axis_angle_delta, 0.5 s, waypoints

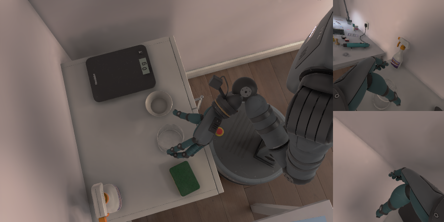R 537 14 365, 10 99 -8, 99 -10 -4, 96, tips 15 -12 123, 21 106 124, 4 106 125, -13 107 122, -28 104 102. L 302 291 164, 73 33 -60, 38 -92 -5, 96, tips 15 10 123, 21 -104 125, 4 -104 126, -13 -105 122, -28 -103 103. Camera 231 445 985, 14 -23 -96, -87 -49 -1

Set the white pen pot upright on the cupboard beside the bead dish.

right position: -0.1 0.0 0.0; rotation: 0.04 -0.99 0.16 0.1
left position: 0.2 0.1 0.1; rotation: 0.05 -1.00 0.02 0.1; gripper: 9.6; thumb: 0.0 0.1 0.0; index: 0.0 0.0 0.0; middle: 0.0 0.0 0.0; ring: 0.0 0.1 0.0; little: 0.0 0.1 0.0
